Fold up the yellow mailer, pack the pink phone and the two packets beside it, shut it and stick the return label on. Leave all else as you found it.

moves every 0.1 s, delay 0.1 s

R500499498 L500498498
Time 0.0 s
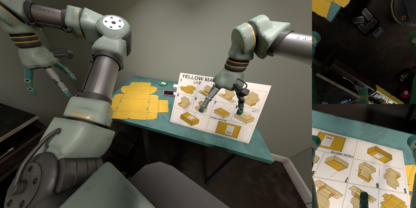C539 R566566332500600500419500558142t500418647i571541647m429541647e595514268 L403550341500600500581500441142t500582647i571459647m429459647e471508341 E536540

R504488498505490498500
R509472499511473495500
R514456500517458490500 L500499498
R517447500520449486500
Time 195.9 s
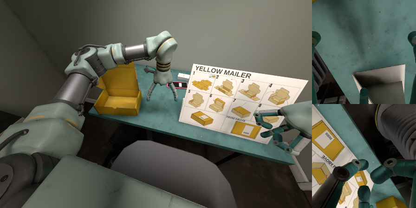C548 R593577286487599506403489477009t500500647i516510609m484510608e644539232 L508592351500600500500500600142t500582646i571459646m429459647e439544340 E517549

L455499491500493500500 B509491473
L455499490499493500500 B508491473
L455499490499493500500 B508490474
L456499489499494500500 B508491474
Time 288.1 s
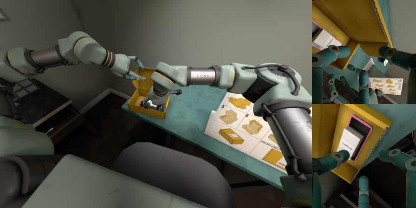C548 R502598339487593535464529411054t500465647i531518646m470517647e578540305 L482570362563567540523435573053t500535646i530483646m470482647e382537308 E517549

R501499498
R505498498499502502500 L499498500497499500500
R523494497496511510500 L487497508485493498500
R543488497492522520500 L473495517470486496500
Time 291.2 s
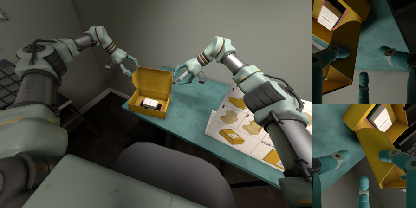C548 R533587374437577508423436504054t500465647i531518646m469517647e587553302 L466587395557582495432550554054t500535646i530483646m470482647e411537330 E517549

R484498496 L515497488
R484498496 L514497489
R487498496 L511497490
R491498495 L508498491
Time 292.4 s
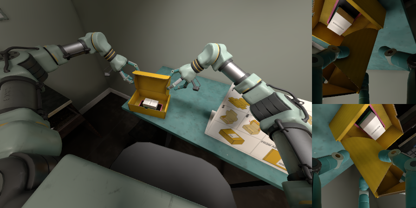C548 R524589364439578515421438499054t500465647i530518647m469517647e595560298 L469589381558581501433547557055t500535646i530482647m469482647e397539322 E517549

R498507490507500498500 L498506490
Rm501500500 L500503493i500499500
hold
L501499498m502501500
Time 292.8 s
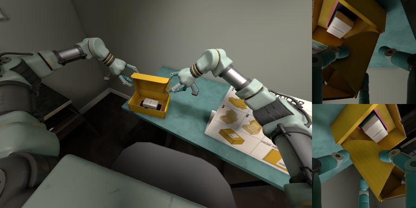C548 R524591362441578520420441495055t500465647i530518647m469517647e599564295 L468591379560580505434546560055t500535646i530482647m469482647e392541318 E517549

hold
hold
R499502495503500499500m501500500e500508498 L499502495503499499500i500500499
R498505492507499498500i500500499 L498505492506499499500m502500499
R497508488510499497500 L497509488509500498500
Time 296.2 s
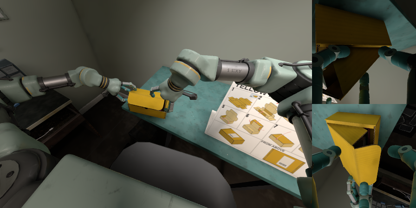C548 R509585334484591539432518429085t500450647i544526646m456526646e587534301 L464605367565569531443518580054t500535646i530483647m469483647e376550300 E517549

R438512510500471465500 Lm505499499
R460508505499481478500
R482502501500491490500
hold
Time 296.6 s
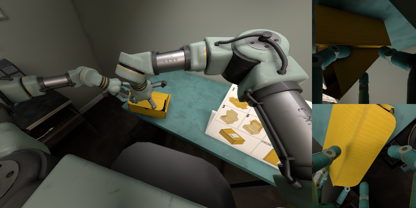C548 R489589338510592537471539412085t500450647i544526646m456526646e553522305 L464605367565569531443518580054t500535646i530483647m470482647e377550300 E517549

hold
R501499499 Li500499500m504500499
hold
hold
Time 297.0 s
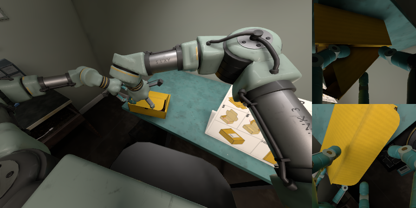C548 R488589338511592538474539412085t500450647i544526646m456526646e550522304 L464604367565570531443518580053t500535646i530483647m471482646e376550301 E517549

R500499499 Lm503500499
R500499500 Lm503500499
hold
Lm503500500
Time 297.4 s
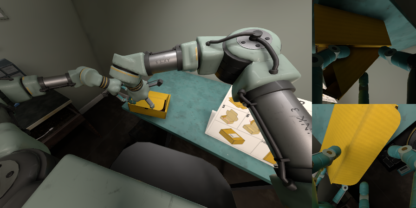C548 R488589338511592538474539412085t500450647i544526646m456526646e550522304 L464605367565569531443518580053t500535646i530483647m470482646e377550301 E517549

Lm502500500
hold
hold
R503507502500499500500
R504515507
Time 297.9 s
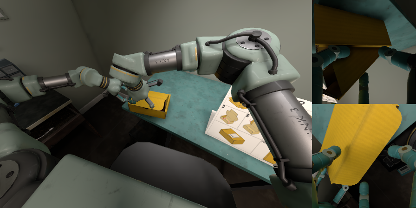C548 R487589339511592538474539412085t500450647i544526646m456526646e550522304 L464605367565569531443518580054t500535646i530483647m470482646e377550301 E517549

R506522512
R506523515
R505520516 Lm502500500
R505517515
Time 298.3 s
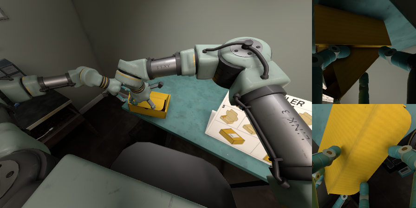C548 R489596342510592538475539412085t500450647i544526646m456526646e550526306 L464605367565570530443518580054t500535646i530483647m470482646e376550301 E517549

R505515514
R505513512m500499501
R504514508 Lm501500500
R503514505m500498501
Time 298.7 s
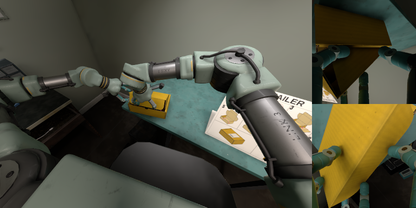C548 R490601347510592538475539411085t500450647i544526646m456526647e551531307 L464605367565570531443518581053t500535646i530483647m471482647e377550301 E517549

R502514502
R501513500 Lm499500500
R501509499m501497500
hold
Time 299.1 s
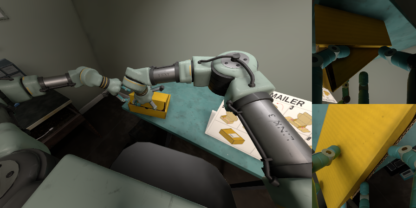C548 R490605348510592538475539412086t500449647i544526646m456527647e551534307 L464605367565570531443518581053t500535646i531483647m471482647e377550301 E517549

Rt500503499i496497500m503496499
R501501499t500507500i492495500m507494499
hold
Rt500506500
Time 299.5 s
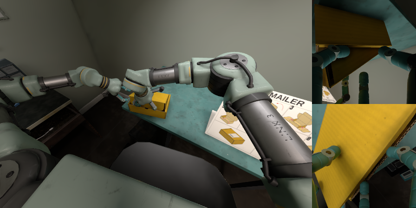C548 R491606348511592538475540412080t500450646i540524646m459525646e550535307 L464605367565570531443518581054t500535646i531483647m470482647e377550301 E517549

Rm503497500
Rt500502500i500499500m500499500
Rt500501500i502500500m498500500 Li499498499
R501500498496499501500t500499500i503501500m497501500 Lt500492500i492503500m507505500
R501501499491499503500i503501500m497501500 Lt500489500i489505500m510506500
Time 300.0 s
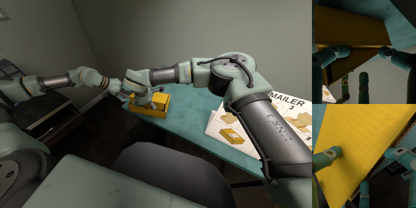C548 R491606348511592538475540412076t500451647i538523646m461524646e550535307 L464605367565570531443518581054t500535646i531483647m470482647e377550301 E517549

R501502500486499504500i503501500m497501500 L492493502t500489500i490505500m510506500
R501503500483499505500 L475483507t500489500i489506500m511506500
R501502500484500504500i502499500m498500500 L466474516504503500500t500497499i496502498m504503498
R501501499489500503500 L469469525511509499500t500490496i486508493m514508493
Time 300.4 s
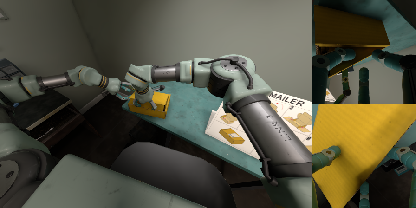C548 R490607348507596528475529408083t500450646i541526646m458526646e551537308 L462603368565570530443517581030t500522646i520488647m481489647e376549300 E517549

R500501497492500502500 L490472531522516499500t500498500i497502500m503502500
R500502494491500503500m501499500 L516481535532522499500t500496499i495503498m505503498e513503520
R499503491488500504500 L538490537541526500500t500490496i488507494m512507494
R499503489486500504500m501499500 L550496538545526500500t500500502i502499502m498499502
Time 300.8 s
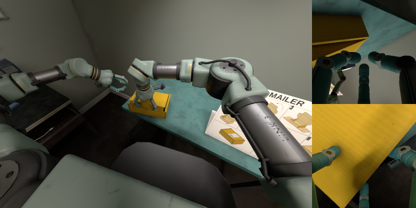C548 R491608348505598517474518405083t500450646i542525646m457525646e551538308 L456595377570563533455503589014t500517645i513493644m488493645e376549299 E517549

R498503489487500504500t500501500i501501500m499500500 L553498538548525501500t500499500i498501500m502501500
R498503491489500503500t500502500m499500500 L554498537550522501500t500493496i490506494m510505494
R499503493t500503500 L554498536552520502500t500503502i504497503m495497503
R499504495 L554498537552517502500t500505503i507496504
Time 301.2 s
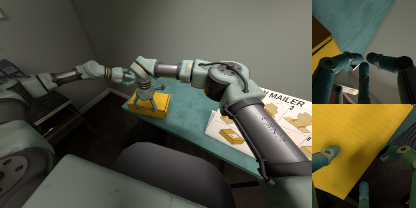C548 R490609345501600504473504404085t500448646i543525646m457525646e550541308 L472594389580545539481457588002t500512643i507496642m493496642e384556309 E517549

R500503497t500504500 L554498538553514503500
L554499538553512503500
R500498497t500504500 L554499538554509504500
R500493497 L554499538555506504500
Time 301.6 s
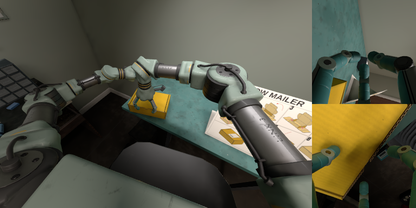C548 R490610344500600502473502404084t500449646i543525646m457525646e550542308 L490593402587523543496416553016t500516646i514492646m486493647e398573318 E517549

R500489497 L545499531546503503500
R500485498t500500501 L530500519530501502500
R502475496t500498500
R505460491
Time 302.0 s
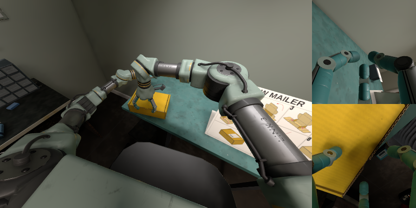C549 R489608344500600501473501404083t500452647i543525646m457525646e550540307 L504593413590504544501400505016t500517646i514492646m486492647e419589323 E517549

R514453481501502501500
R528458467502504502500
R541470454503505502500
R548478447504505502500
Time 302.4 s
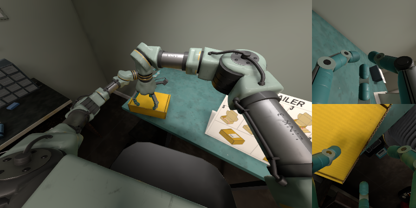C548 R493596340499600502472502404084t500450647i543525646m457525646e556532307 L505592413589502545501400501016t500517646i514492646m486492647e421590323 E517549

R550481444504506502500e567493488
R549482443503506502500
R548482443503506502500
R548483443503506502500
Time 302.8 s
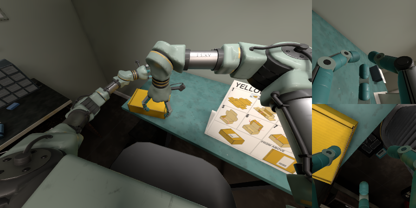C548 R507590324497600507466506406084t500450647i543525646m457525646e577528303 L505593413589502545502400501016t500517646i514492646m486492647e421590323 E517549

R549483443504506503500
R549483443503506503500
R542486452503505502500
R527490468
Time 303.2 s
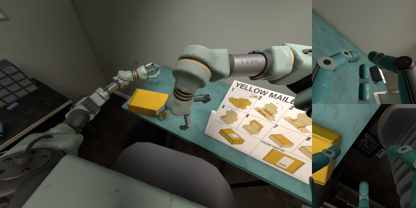C548 R522584306494599512460509409084t500450647i543525646m457525646e595526296 L505593413589502545502400501016t500517646i514492646m486492647e421590323 E517549

R513495484500502500500
R503498495 L500498499
hold
hold
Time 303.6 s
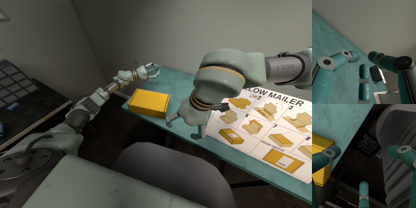C548 R528582299494599513457509410084t500450647i543525646m457525646e601525292 L505593414589502545502400501016t500517646i514492646m486492647e420590324 E517549

hold
hold
R502499497
L501497498
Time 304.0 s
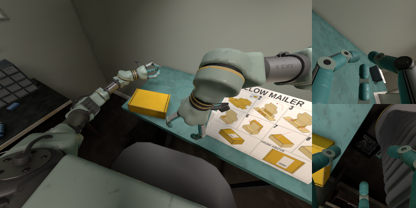C548 R528582299494599513457509410084t500450647i543525646m457525646e601525292 L505592414589502545502400501016t500517646i514492646m486492647e421590324 E517549

R502498498
hold
hold
hold
